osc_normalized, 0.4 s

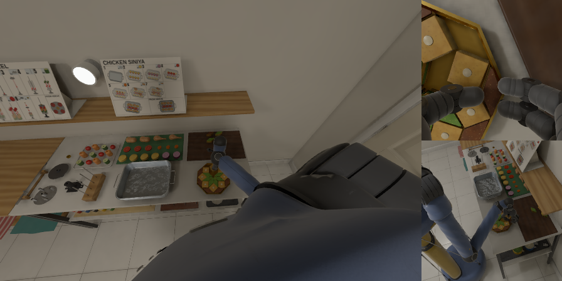R 533 -328 37, 0 1 -100, 57 -82 0, 16, tips 0 -21 159, 15 16 160, -15 18 160. Base. Head -29 52. Camera 120 -42 949, 54 -30 -79, -48 -88 0

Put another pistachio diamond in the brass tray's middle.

[0.086, -0.028, 0.073, 0.000, 0.001, 0.096, 0.59, 0.000, -0.034, 0.002, 0.000, 0.053, 0.000, 0.000, 0.039, 0.000, 0.000, 0.000, 0.000, 0.000, 0.000]
